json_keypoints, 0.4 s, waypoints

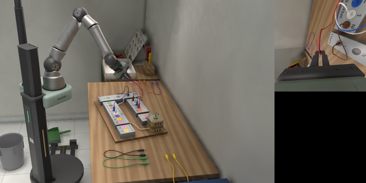R 400 -374 1037, 67 -15 -73, -72 7 -69, 11. Base. Camera -995 -1537 1805, 71 55 -43, 63 -78 5
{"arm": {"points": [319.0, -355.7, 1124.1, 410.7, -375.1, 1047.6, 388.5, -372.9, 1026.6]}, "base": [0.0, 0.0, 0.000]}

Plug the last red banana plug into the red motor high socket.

{"arm": {"points": [239.4, -348.1, 1137.9, 321.7, -370.1, 1052.8, 306.7, -379.1, 1043.0]}}
